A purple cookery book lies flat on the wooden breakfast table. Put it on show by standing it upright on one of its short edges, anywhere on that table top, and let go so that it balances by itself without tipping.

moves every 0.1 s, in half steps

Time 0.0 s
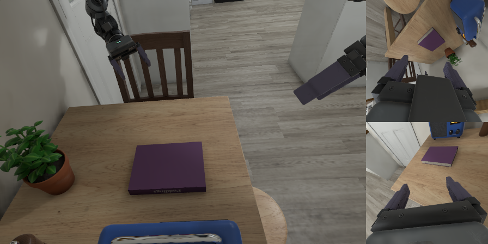C544 R451591416551550430416513448094e447504510 L552562327439578513432457441094e639504376

R500500500500500500460 L500500500500500500476
R500502494501502499460 L500502500499500501500
R498502485503506494460 L500506503497500503500
R496504469508512488500 L500514506495498506500
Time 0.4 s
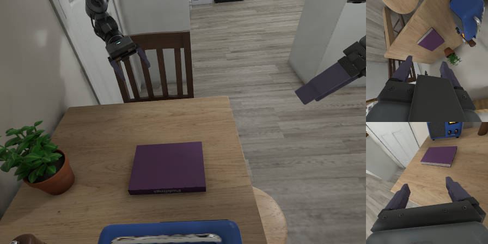C544 R451592413551550430415517451084e447505509 L552563328437577512433455441070e639504377

R495508452512518484460 L500524508490496508500
R495508444513522480460 L501532511486494512500
R494506441515526478460 L499536513484494515500
R495504444516526479460 L501540517482492516500
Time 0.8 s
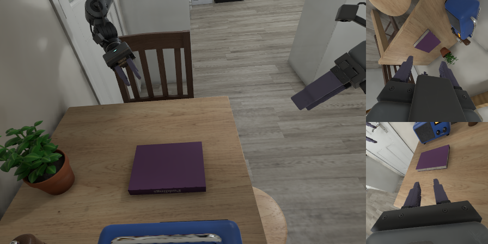C544 R450593402547550427412533466034e449513505 L552569330431573503439444443070e645511385

R493502445516526479466 L501540517480492517500
R493502448518528481500e526536480 L502540515481492515500
R493502448516528482500e527536479 L502538515482492516500
R495502446515528481500e520534478 L502538515482490516500
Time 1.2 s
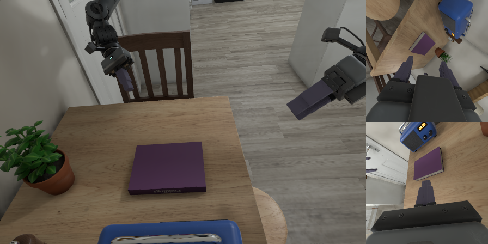C544 R448594389538553424414551493000e453521500 L552579334422562487452428450070e652519398

R493502448515528481500e516534474 L501538517481490515500
R493502448515526481500e516532471 L502536518481490515500
R493502448515528481500 L502534518481490515500
R495504449516528479500 L502536518481490515500
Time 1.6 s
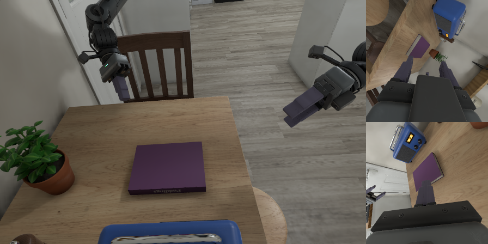C544 R447594377530557423424563517000e457528494 L553587338417549473464417458070e654525411

R495504449515528481500 L504536520481490515500
R493504448516528482500 L502536518481490512500
R495504449516528482500 L504536520481490512500
R493504448513528482500 L504534520479488514500
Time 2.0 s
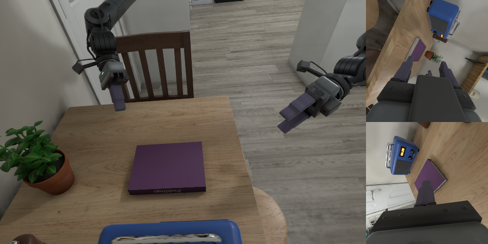C544 R445595366522562425440570540000e459534486 L553595342416536460476408469070e653531421

R495506449513530482500e519530455 L505532521482488514500
R495504449515530484500e521530454 L505532521481488512500
R495504449513530482500e516526453 L507532520481488512500
R493506451513530482500e516524450 L504532522481488512500
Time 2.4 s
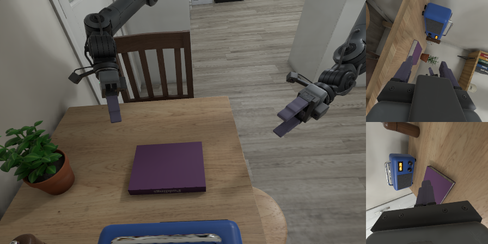C544 R444597354514567427462571559000e463541475 L555602347417521448488403481070e648536430

R496506451515530484500 L505532521481488512500
R498506449513530485500 L507530520482488511500
R495506449512532487500 L505528518483488509500
R496506453511530488500 L504524520486490509500
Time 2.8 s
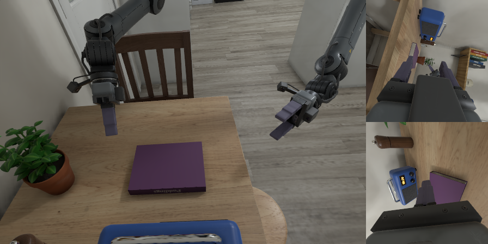C544 R443598343505573432486568572000e466545464 L556609351421506439497400494070e640541436

R498506458509528490500 L504518517489492506500
R499504469508520491500 L503514511492494503500
R501504482505512494500 L503510506494496503500
R498502490503508497500
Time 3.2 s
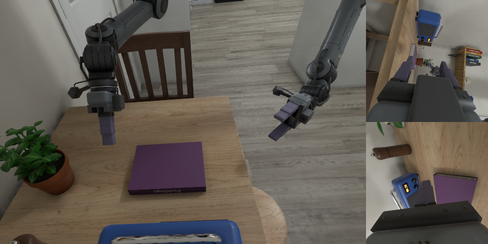C544 R443599337501576435500565576000e469547456 L557611353423500436500400500070e634544438

Re511502494
L499500501500500500500
L499500501
hold
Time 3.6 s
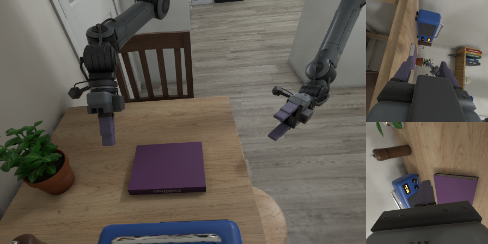C544 R443599337500577436501564577000e471547455 L556611354423500436500400500070e634544438

hold
L500502500
R500510500e499512501 L500510500e501510496
R500526500e499528501 L500526500e503526497
R501540501e499540501 L501540499e500540497
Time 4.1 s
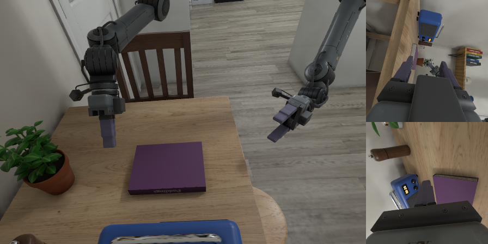C544 R443602337500577436500564577000e471550455 L556614354423500436500400500070e634547438

R500550500e500542500 L500548500e493544496
R499550499e500540500 L499548499e491542498
R500542500e500540500 L499542499e496540499
R500536500e500540503 L500540500e501540499
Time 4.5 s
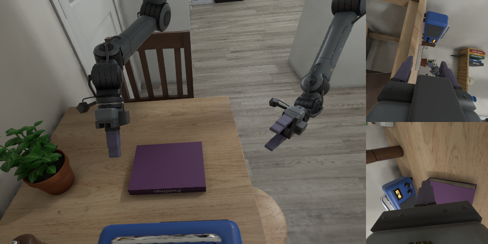C544 R443613337500577436500564577000e470559455 L556625354423500436500400500070e633556437

R500538500e500540500 L501538501e503540500
R500532500e500540500 L501532501e509538505
R500516500e501530501 L500516500e512526505
L500504500
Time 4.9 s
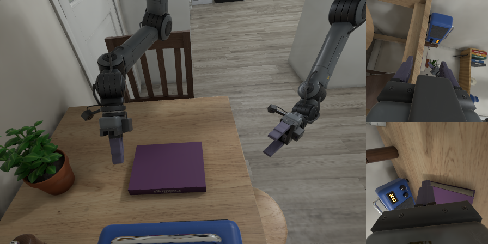C544 R443619337500576436500564576000e471567455 L556631354423500436500400500070e634564438

hold
hold
hold
R500516500
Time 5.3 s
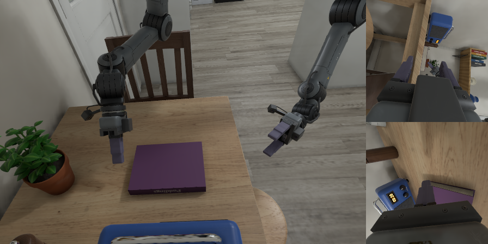C544 R443619337500577436500564577000e471567455 L556631354423500436500400500070e634564438

R503532500
R507546501
R514552502500500503500
R533542500
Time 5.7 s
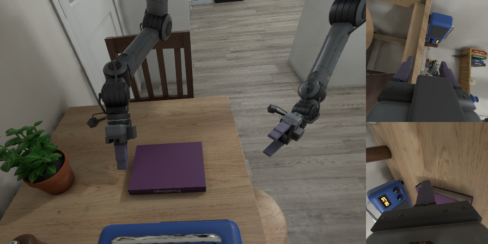C544 R445628337500577436500564577000e471567455 L556631354423500436500400500070e634564438

R554526500500500500500e530502506
R568512500e539502511
R588508502e542502514
R591504501e539500514
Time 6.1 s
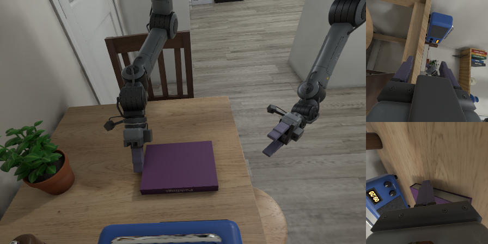C544 R457631337499577436500564577000e478568457 L556631354423500436500400500070e634564438

R589500500e537500512
R584500500e534498510
R586502500e533498508
R588502499e533498506
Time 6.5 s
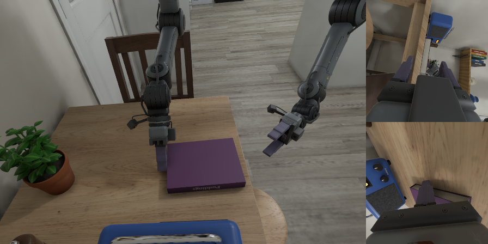C544 R473631337499577436500564577000e485567460 L556631354423500436500400500070e634564438

R586502500e534498504
R585500502e534498501
R579498502e531496501
R559486500
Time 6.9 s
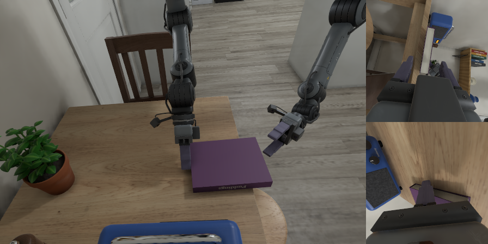C544 R493631337499577436500564577000e492567460 L556631354423500436500400500070e634564438

R528470499
R486454501
R449444502500502503500
R421446506499504507500e478500515
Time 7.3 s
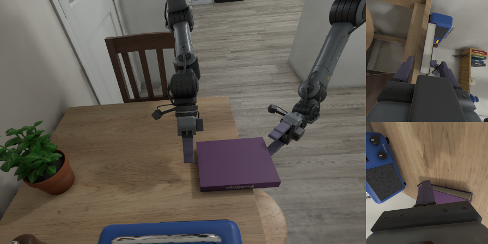C544 R491622337498577436500564577000e491567462 L557631354423500436500400500070e634564438

R410452510498506509500e477498517
R404456513499506510500e472498515
R402456513498508511500e469498513
R400456512498508511500e471498511
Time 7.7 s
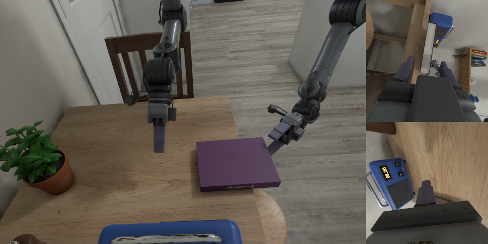C544 R470612340489575435499565576000e486566466 L556631354423500436500400500070e634564438

R402458513499508513500e472498507
R402458513499510513500e472500504
R403458512501510511500e472500501
R414460511501508511500e474498498
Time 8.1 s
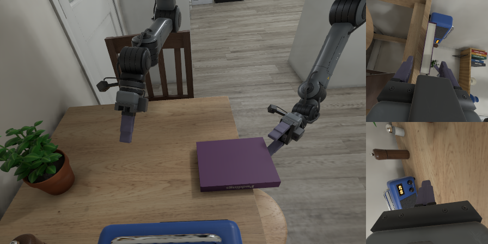C544 R449602343478574436498565576000e479566467 L556631354423500436500400500070e634564438

R427466509499506510500e477498498
R448478507499504507500e484500496
R469486504500504506500
R487492502
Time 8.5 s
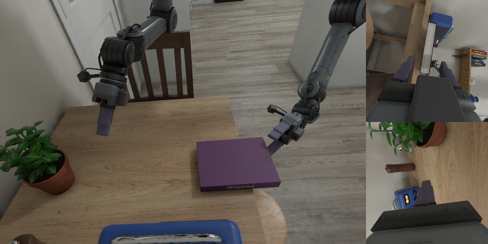C544 R436597344471572437497565576000e476566466 L556631354423500436500400500070e634564438

R496498502
hold
hold
L493500493
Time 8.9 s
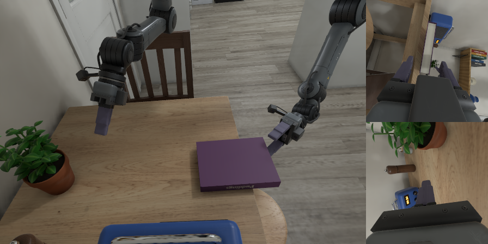C544 R436596345471572437497565576000e475566466 L556631354423500436500400500070e634564438

L481500485
L466500472500498500500
L456500465
L454500464500498500500
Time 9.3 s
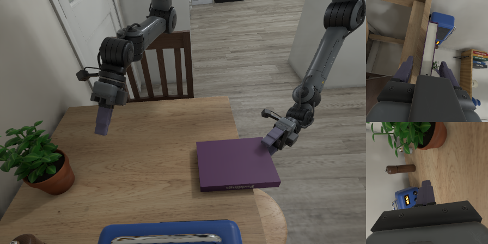C544 R436596345471572437497565576000e475566466 L548631347424500435500400500070e629565434

L460500466500498500460
L472500477500498500460
L482500487500498500460
L494502495500498500460
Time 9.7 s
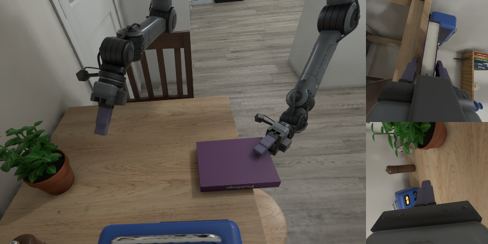C544 R436596345471572437497565576000e475566466 L543631343425500434500400500049e622566430

L500500497500500500460
L500500500500500500466
L500500500
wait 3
L500498500500500500500
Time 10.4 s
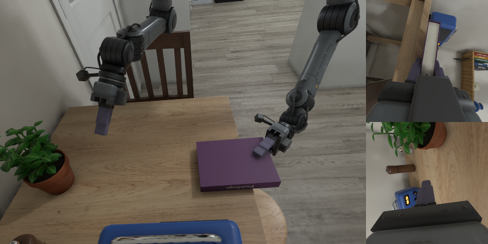C544 R436596345471572437497565576000e475566466 L543632343425500434500400500032e622566429

L500492500500500497500
L499484499501500493500
L494468497501500487500
L487454499501500482500
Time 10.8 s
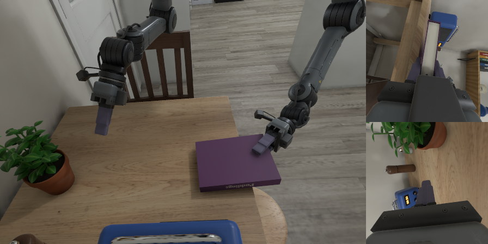C544 R436596345471572437497565576000e475566466 L542627342426508434490400499033e627565431

L472446504499500477500
L456438506496500475500
L448438507497502473500e521492495
L451440507499502472500e512494487
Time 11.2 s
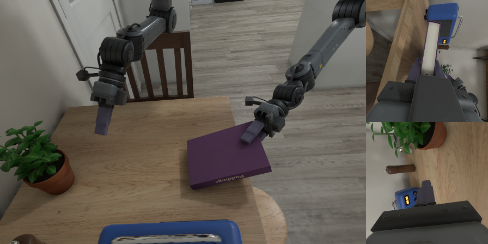C544 R436596345471572437497565576000e475566466 L534617344429524434469405498032e635563433

L456444506499502472500e502498486
L456448506497504473500
L458450508497506473500
L459452506496506472500
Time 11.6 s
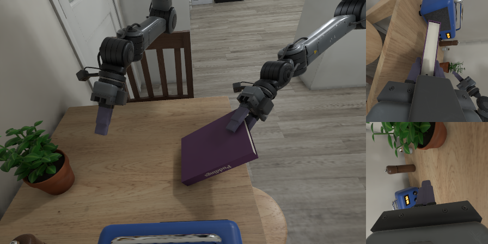C544 R436596345471572437497565576000e475566466 L524605346437545436442418500032e634563429

L463456505496506472500
L465458503496506472500
L468462503496508472500
L469464504496510472500e470496462
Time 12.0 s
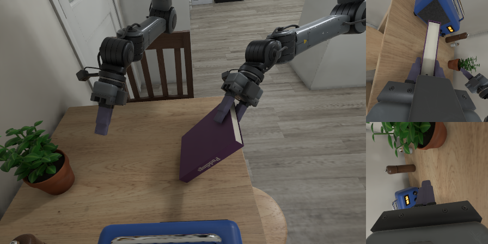C544 R436596345471572437497565576000e475566466 L517597347447558438423436505032e627564423

L472468504496512472500e471494457
L473472500496512472500e470494459
L476476497495514473500e470492459
L476478497495514473500
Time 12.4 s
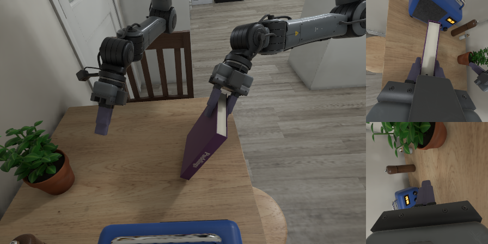C544 R436596345471572437497565576000e475566466 L511592347457569441411457515032e620562413

L479482497493516472500
L477484495492518473500
L478486494492518476500
L480490492492518476500
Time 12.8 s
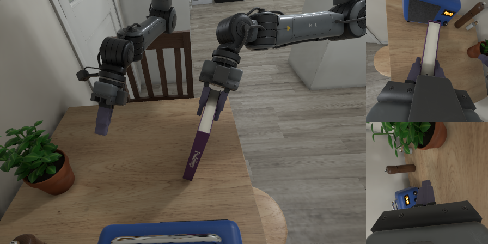C544 R436596345471572437497565576000e475566466 L507589346464574443407476527032e612559405

L480494492490518475500
L480496492489518476500
L484498494492516482500
L488504495494514486500
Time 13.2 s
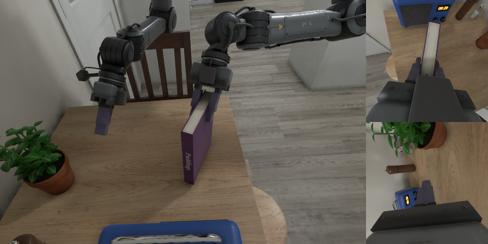C544 R436596345471572437497565576000e475566466 L503589345470576442409495541032e607556399

L494508497497508492500
L499510499497502497500
L500510500
L500506500
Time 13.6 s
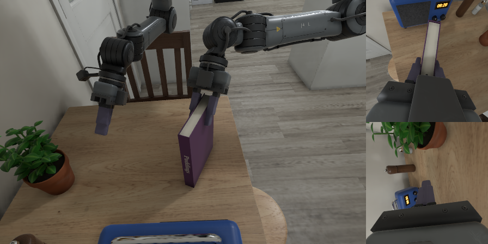C544 R436596345471572437497565576000e475566466 L502592345471576442410500544033e606555397

L500504500500500500500
hold
hold
L501508499501500499528
hold
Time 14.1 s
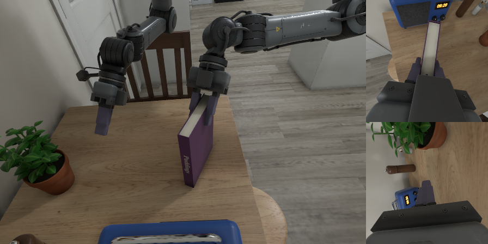C544 R436596345471572437497565576000e475566466 L502592344472576442410500544032e606555397

hold
hold
hold
hold
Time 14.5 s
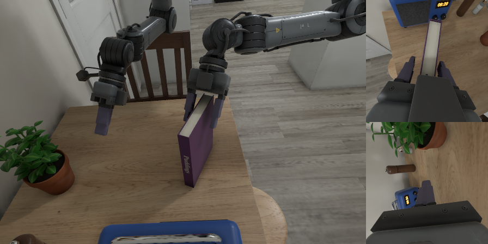C544 R436596345471572437497565576000e475566466 L502593344472576442410500544060e605555398

L502496504500500500520
L503488508
L509478517
L513462528
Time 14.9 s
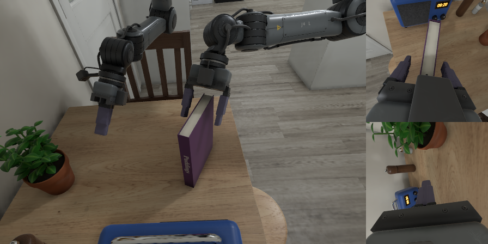C544 R436596345471572437497565576000e475566466 L503591346472576442410500544080e607556398

L517450537
L522444544
L523440546
L523436548
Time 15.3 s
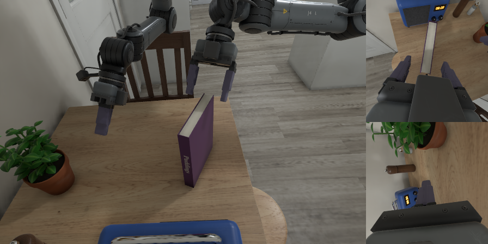C544 R436596345471572437497565576000e475566466 L508578356472576442410500544080e611556398

L522440544
L519448539
L514460529
L508476518
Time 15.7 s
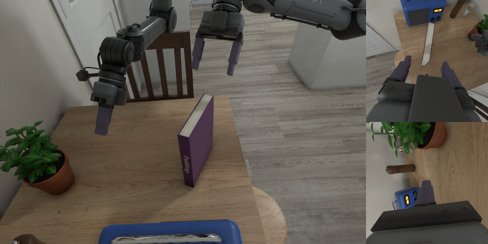C544 R436596345471572437497565576000e475566466 L512567364471576442410500544080e613555398

L505488510
hold
hold
hold
